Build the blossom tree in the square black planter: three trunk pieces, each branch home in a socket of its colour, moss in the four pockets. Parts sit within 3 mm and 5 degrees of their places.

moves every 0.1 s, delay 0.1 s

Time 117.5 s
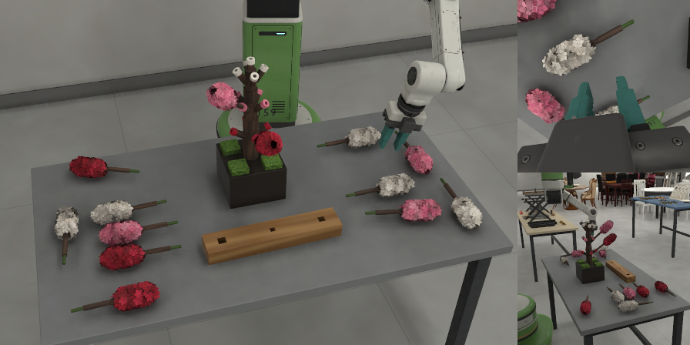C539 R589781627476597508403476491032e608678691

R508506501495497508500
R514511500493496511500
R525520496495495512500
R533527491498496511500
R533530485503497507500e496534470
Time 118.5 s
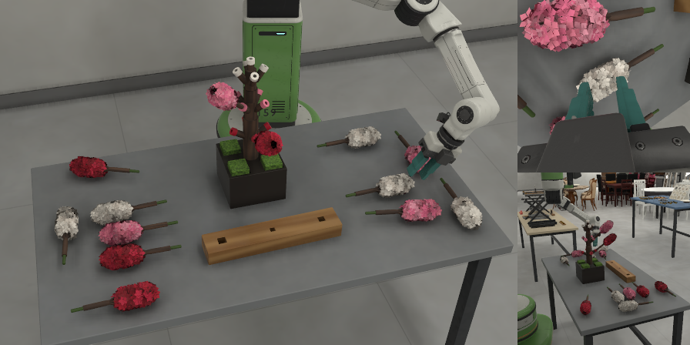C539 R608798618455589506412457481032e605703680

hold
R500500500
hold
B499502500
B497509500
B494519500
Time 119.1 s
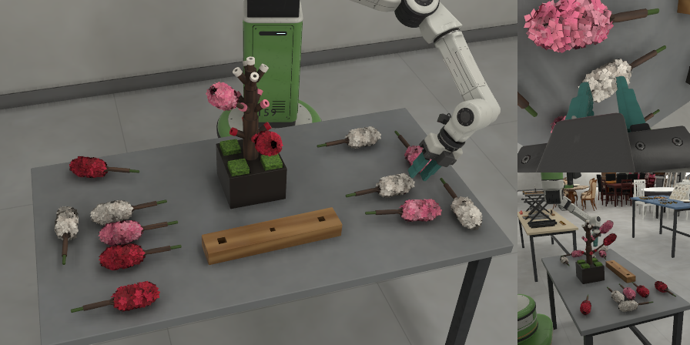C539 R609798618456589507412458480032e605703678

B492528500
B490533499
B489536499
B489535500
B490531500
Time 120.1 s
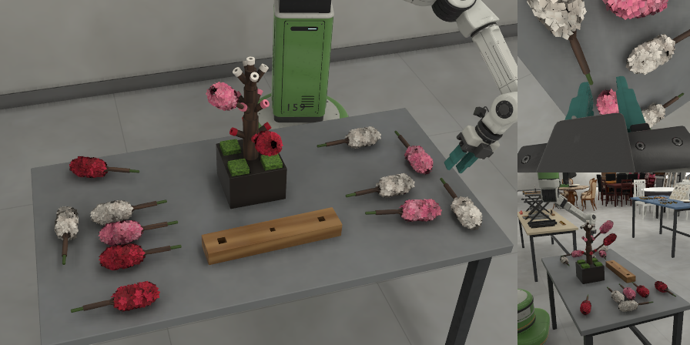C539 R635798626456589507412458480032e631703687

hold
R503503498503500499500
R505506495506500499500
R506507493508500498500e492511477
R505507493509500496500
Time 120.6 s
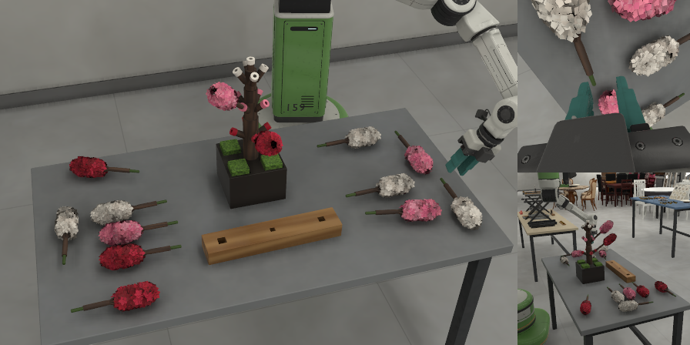C539 R636800625457589512411460478032e630704683

R504509494508500496500
R502510495506500498500
R501510498
R500509499
hold
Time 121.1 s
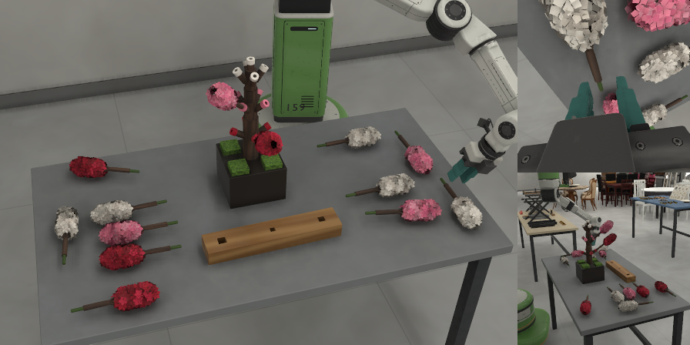C539 R638805622460589521410465474032e625709672

R499502500
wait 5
R499500500
hold
hold
hold
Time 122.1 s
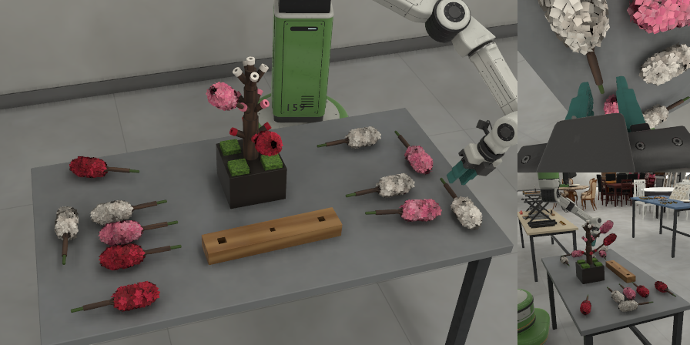C539 R637806622460589521410465474032e625711671

R498510501
R496521503
R494527503500500499500
R495525503500499499475
R496520503
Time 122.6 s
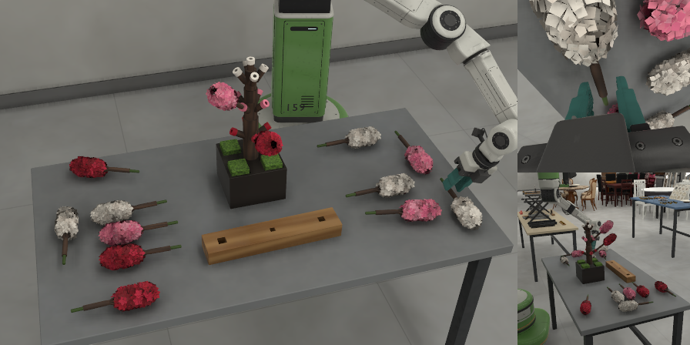C539 R635814623460589521410466474032e622716670

R497514502
R498507501
hold
hold
hold
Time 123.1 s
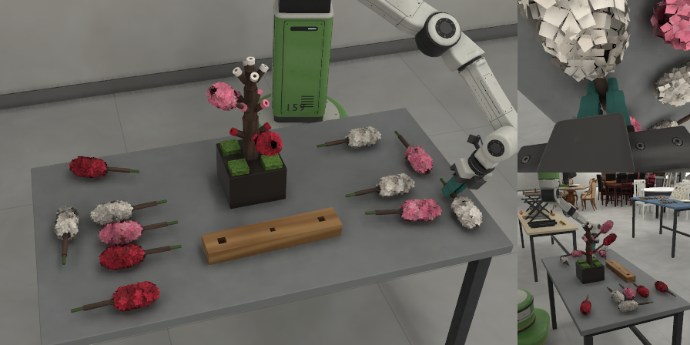C539 R634819624460589520410466474012e620720669

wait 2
R500490500
R499479500
R498466501498501501500
R494458502496503502500
R488454504492506504500
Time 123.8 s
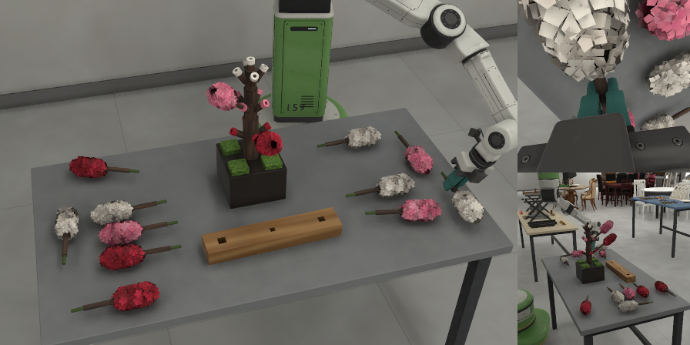C539 R634812624460590520410466474012e624714674

R481455505489510507500
R476458506487512509500
R473461507486512509500e508484537
R471462508486512508500
R468461509486512508500
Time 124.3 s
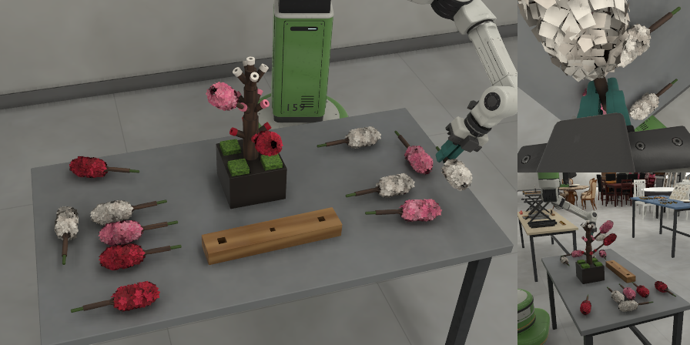C539 R624790627454588510411454497012e631702693

R464459510486512509500
R462458510486512509500e499491534
R460457510487512508500e498492530
R459458509488512508500e497495527
R459458509488512508500e497496522
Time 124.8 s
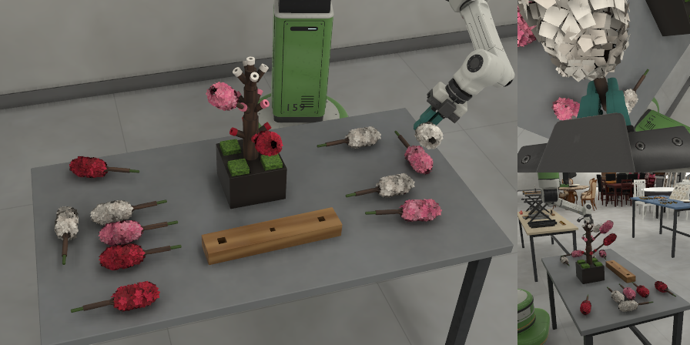C539 R606768632443582500421445528012e632697711

R459458508488511508500e497496519
R458458508488511508500e496500518
R458459507488512508500e497501513
R458459506488512508500
R457459504488512508500
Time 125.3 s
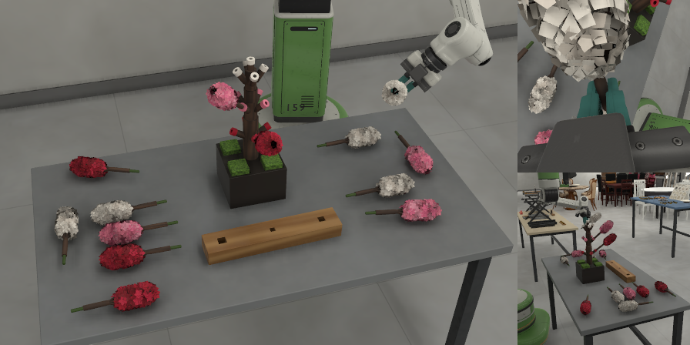C539 R584747636432574496437446555012e630695721

R457459503488512508500e499507499
R456460502487512508500e500507493
R455461500487512509500e501508487
R454463499487513509500e502510479
R453465497488513509500e503511472
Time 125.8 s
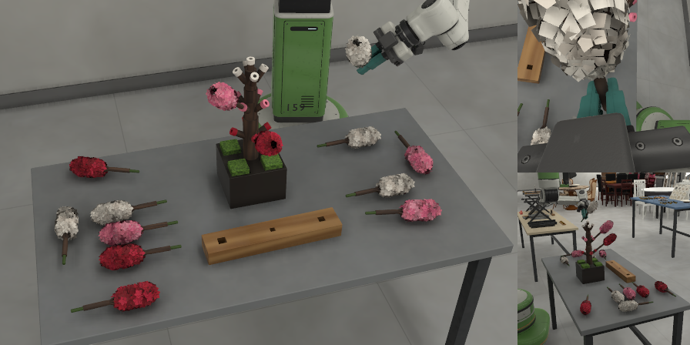C539 R561726638422563496459454578012e630698719

R452467497488513509500e503511466
R450469496488513509500
R449471496487513509500
R447475496488512509500e496511448
R446478496488512509500e494509445
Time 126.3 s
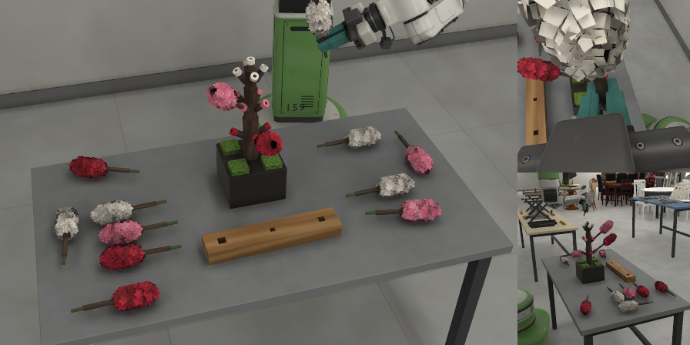C539 R536709636414550504486469594012e631704699

R445482498489512509500e489511442
R445485499489512509500e483513440
R446490501489512509500e479515443
R450494502489512510500e475518449
R460501502491510509500e475520462
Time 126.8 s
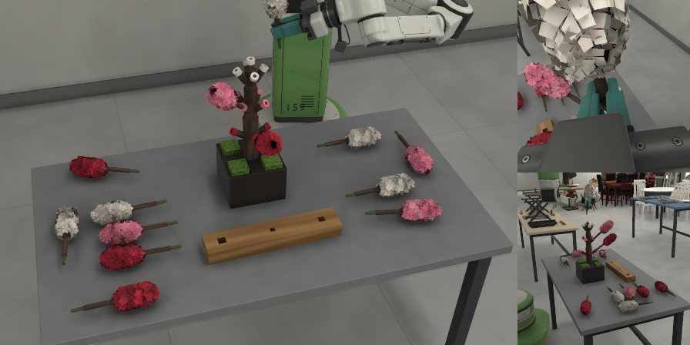C539 R508700635409538515511488599012e625709669

R471507502494508507500e479520476
R483512502496504504500
R492513501
R498508500
hold
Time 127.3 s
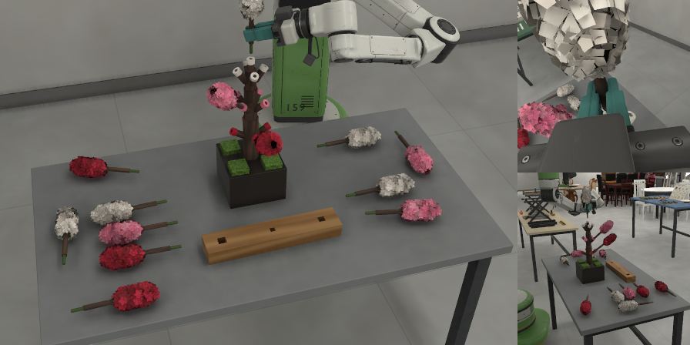C539 R494704636407530522524500597012e616719658

R500501500
hold
hold
R500503500
R499507500501501500500
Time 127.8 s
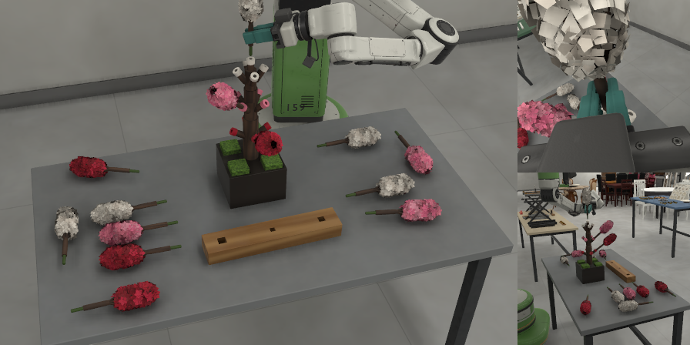C539 R494705636407531522523500597012e616719658

R499510500
R500510500
R500507501
hold
hold
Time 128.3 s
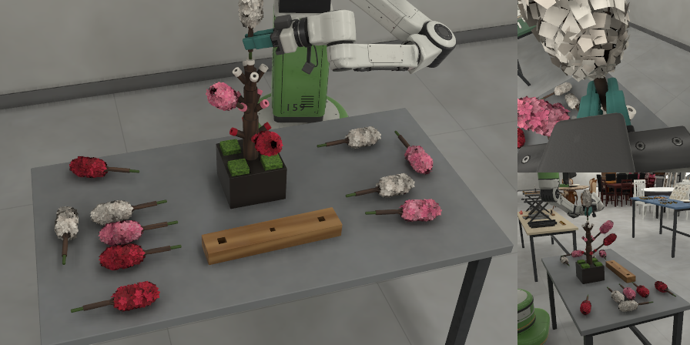C539 R494709636407530523524499597012e615722660

hold
R500505500
R500510500
R500513500e501504506
R500513501e501504506
R500512500
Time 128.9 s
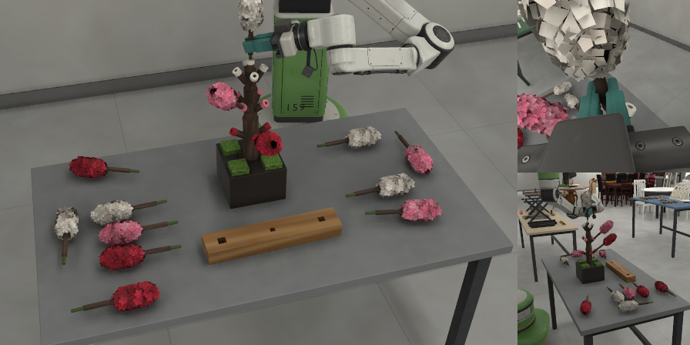C539 R494711636407530523524499597012e614724662

R500510500
hold
hold
R500504500
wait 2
R500502500499500499520
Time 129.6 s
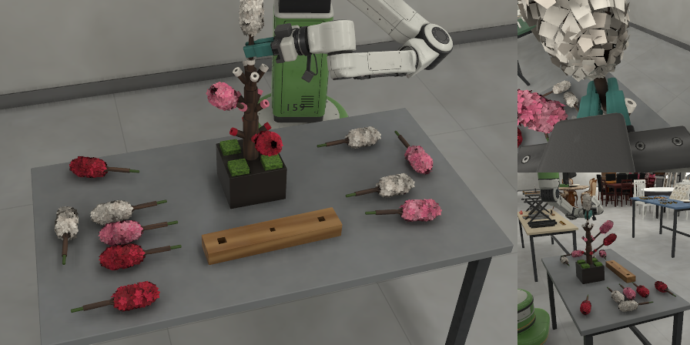C539 R494714636407529523524500597012e614726663

R500500500
R500500500500500499500
hold
hold
hold
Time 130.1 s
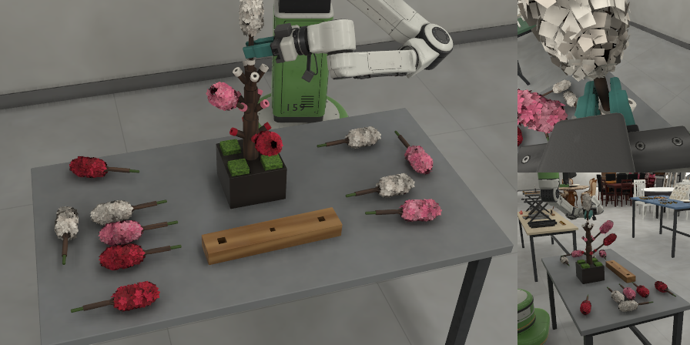C539 R494714636408530523524500597022e614726663

hold
hold
hold
R511496497
R522494495
R528497493e509498518
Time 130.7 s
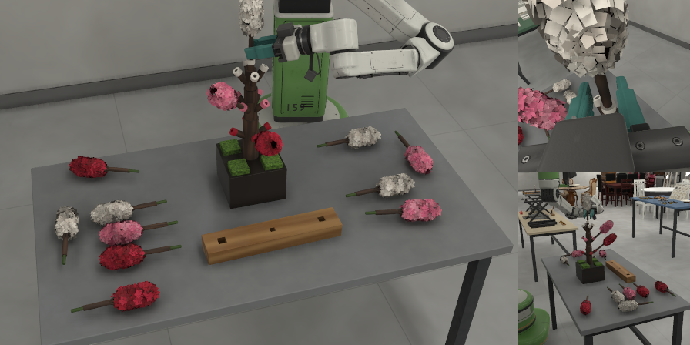C539 R497713635408530523524500597032e615725664

R529504492e509498520
R535516489501499495500
R541527487502497491500
R544535485503495487500e515485524
R544539484503494484500e515479518
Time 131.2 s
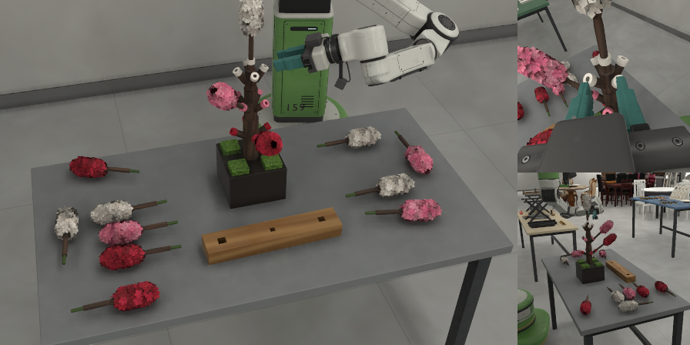C539 R515721630410537521521496598032e620724675

R544540484502495483500e513479513
R543541484502496484500e510483510
R543541484502496485500e508485507
R542542484501496485500e506488504
R541542484500497486500e505490502
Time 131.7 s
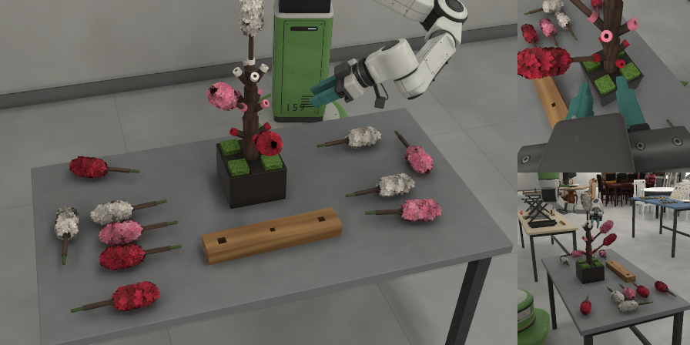C539 R538742621422560516510487599032e626715683

R540543484500497486500e503491498
R540543484500497486500e502493497
R539544484499497486500e501494495
R539544484498497486500e500496493
R539545484498497485500e500497493
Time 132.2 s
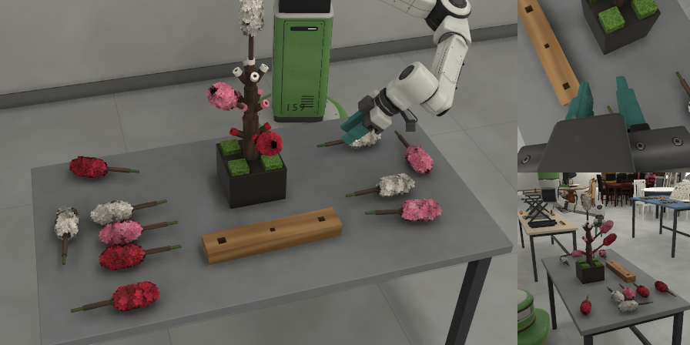C539 R559765613438577512502486599032e627711682

R538546484497497485500e498501492
R537546484496498485500e498501492
R536546485494498485500e497504494
R536546486494497485500e497506496
R532545488494497488500e495510497
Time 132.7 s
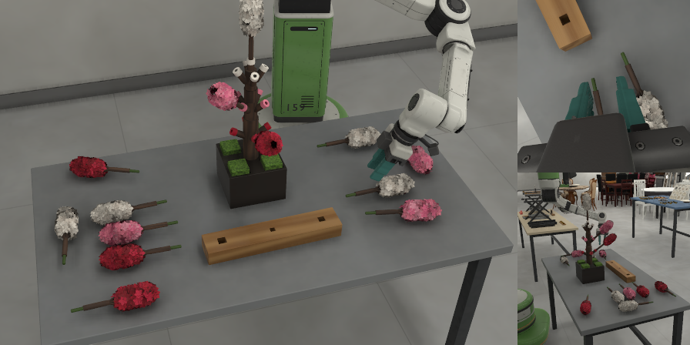C539 R579789605459591503495494600032e626712678

R527541490495498492500e494513497
R517531494497500495500
R509521497499500498500
R503510499
hold
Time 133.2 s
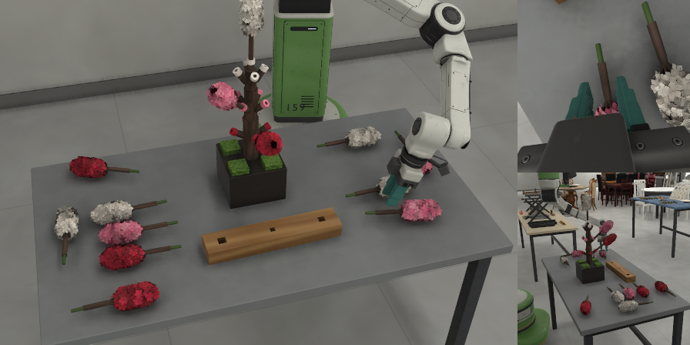C539 R589806601469595498492500600032e624718677

hold
R498511500
R497522499
R495527499
R496524500500500500475
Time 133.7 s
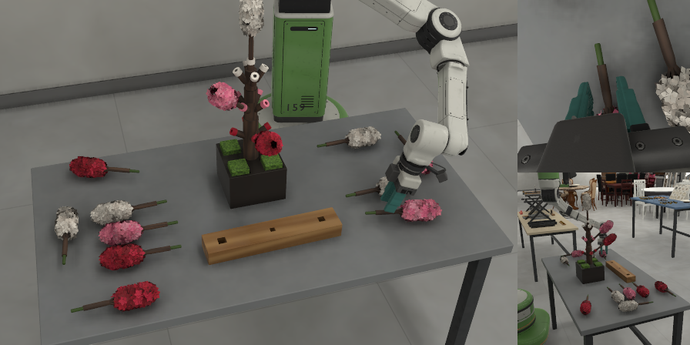C539 R588812601469595498492500600032e622721676

R497520500
R498514500
R498507500
hold
R500500500
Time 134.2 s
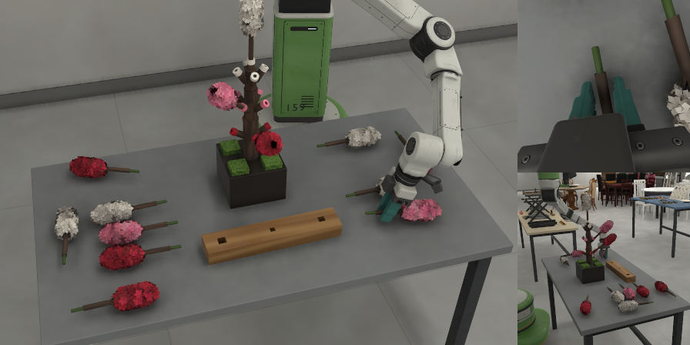C539 R587820601469595498492500600021e618727675

hold
hold
hold
hold
R500490500e505491500
R500479500
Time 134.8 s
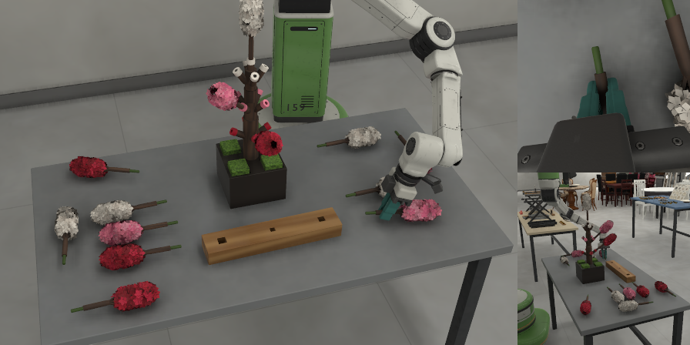C539 R586819601469595498492500600012e618727675

R499468501503497500500
R495464503508494501500
R493465504512492502500
R490470506515490503500e504483486
R487474508516489503500e502485485
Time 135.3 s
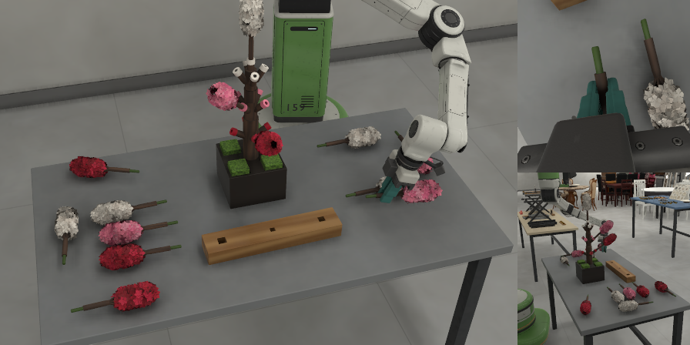C539 R585803602467594506483488598012e622718673

R486475509516488502500
R484475510516488502500
R481474512516489502500
R478472514516489503500
R476470516516488503500e502491495
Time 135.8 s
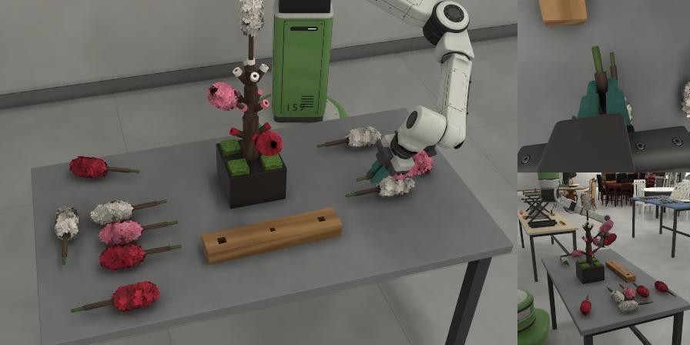C539 R576790607460588525465460585012e623712668

R474469519516488502500
R472468522517489502500
R470466524517488502500
R467465526516488502500e504494505
R465464528516488502500e505493507
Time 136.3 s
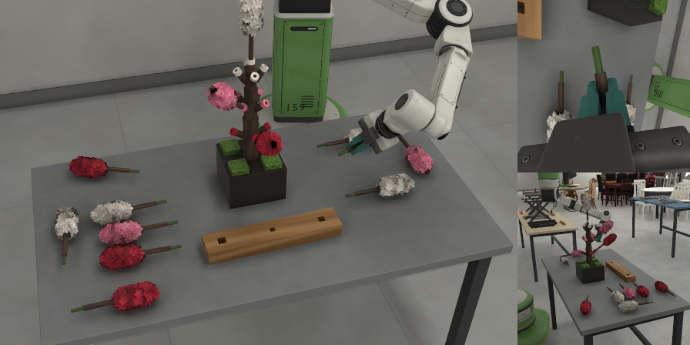C539 R562773618450577539450437560012e625708667

R465465530516488502500e504495508
R465465532516488502500e504497511
R464465534516489503500e504498512
R464466535515489502500
R464468535515488502500
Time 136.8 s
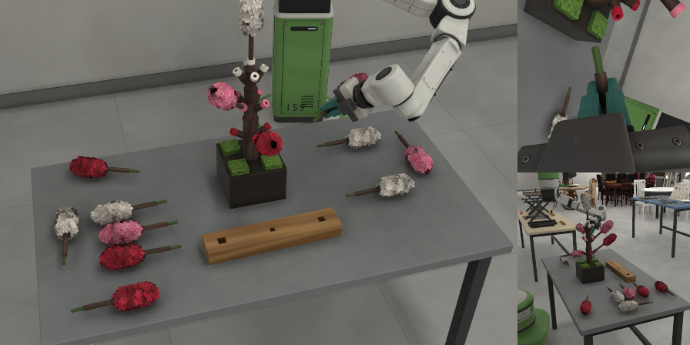C539 R543755635439563548443423529012e627705672

R464469535516488502500
R464470535516488502500e503501513
R465473534516487502500e503499513
R466476532515487501500e502503513
R467480527515487501500e501507512
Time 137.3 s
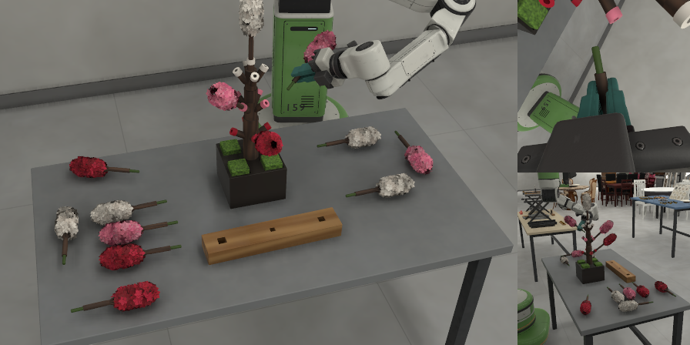C539 R525740653427548548442419494012e629705679

R469485521515487501500e499509509
R472491514515486502500e498510508
R475497507514486501500e497512507
R480503499513487501500e496513505
R484507493512488501500
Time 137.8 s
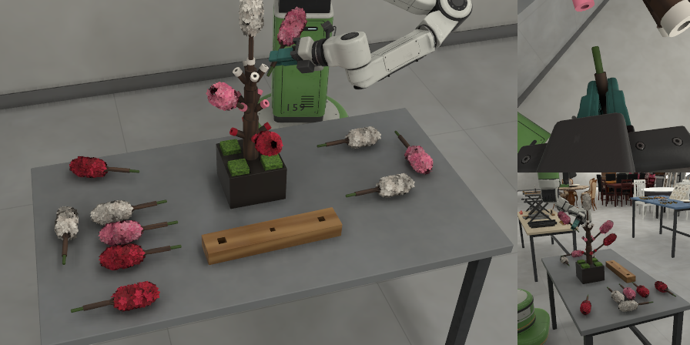C539 R510734661415535540449424460012e628709683

R488510489508491500500
R491509489504494500500
R495506493
R499503498
hold
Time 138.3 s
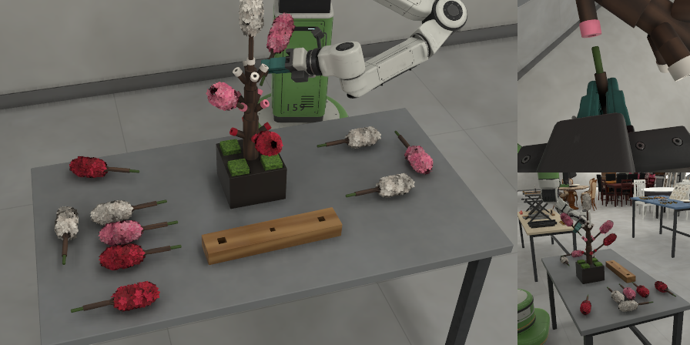C539 R505738657411531533455429446012e626715683

hold
hold
R499502497
R497505495501501500500
R496507493
R496507494
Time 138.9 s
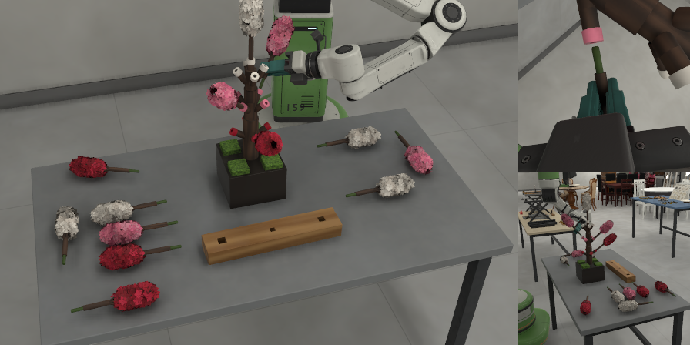C539 R504740655411530534455429446012e625716682

R498505496
hold
hold
hold
R498504497500499499500
R497508494
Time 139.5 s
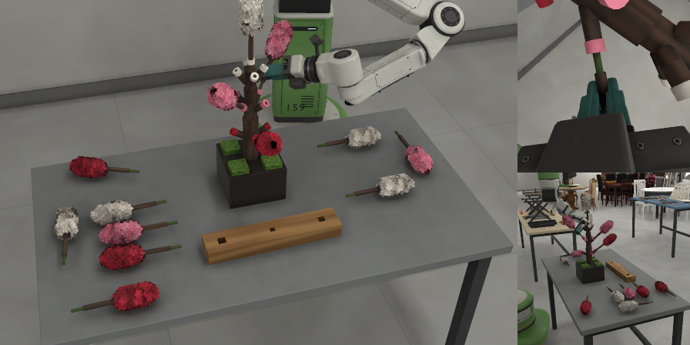C539 R504742654411530534455429446012e624718680

R496510493
R496510493
R496509494
R497507495
hold
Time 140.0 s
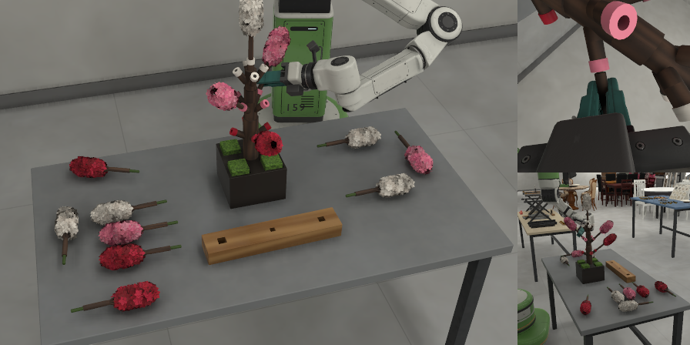C539 R502745651411530534455429446012e622720678

hold
R500502500500499500520
R500500501
hold
hold
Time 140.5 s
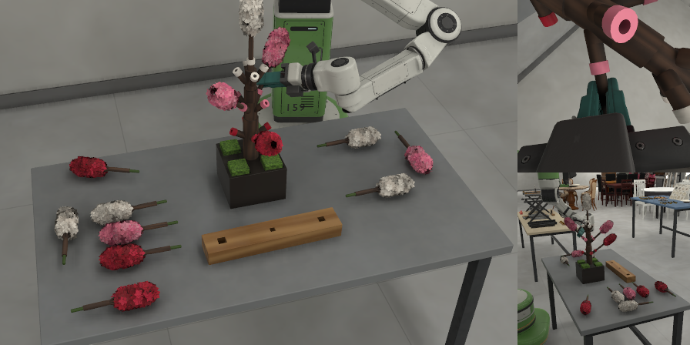C539 R502745651411530533456428446014e622721678

hold
hold
hold
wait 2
R511496496
R521493492
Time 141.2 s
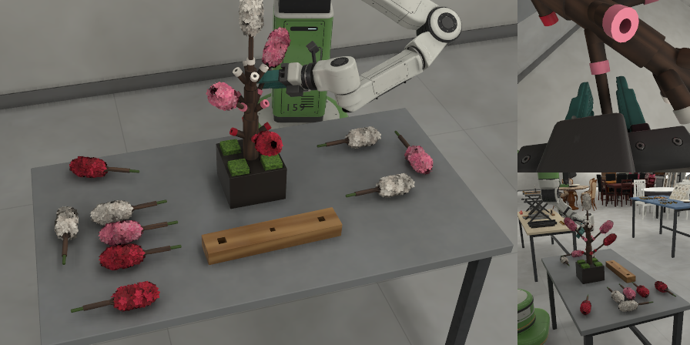C539 R502745651411530533456429446032e622721678

R525495490502497498500
R523500489504494496500e510483513
R524506488506490493500
R527511487508487491500
R530516487509485490500
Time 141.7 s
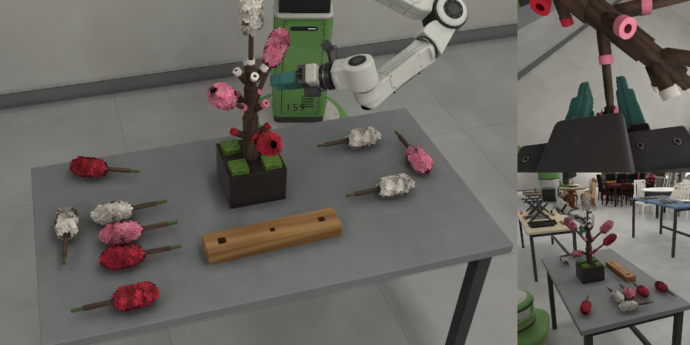C539 R514745646410534528457434439032e627714685

R534519488509484490500
R538522492509485490500
R541524496509485490500e507479528
R542526502509485490500e505480531
R542526509509485490500e503480534
